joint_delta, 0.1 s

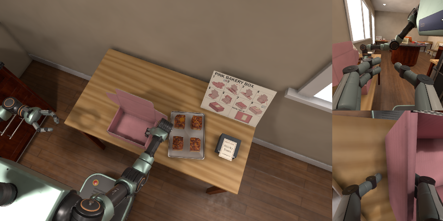R joints 28 9 57 24 -93 -94, 537 -248 829, -10 29 -95, 2 96 28, 32, tips 0 -21 144, 12 28 147, -12 29 147. L joints -18 52 113 138 -74 -2, 336 182 1133, -5 -100 -3, -100 5 0, 28, tips 0 23 145, 12 -22 146, -12 -22 146. Torso joints 823. Base. Camera 213 -458 2208, 35 14 -93, 38 -93 1

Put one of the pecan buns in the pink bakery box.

R498501510502492503499t500497501i500495499m500495500 L500500500500500500499t500500500i500500500m500500500 B500500500
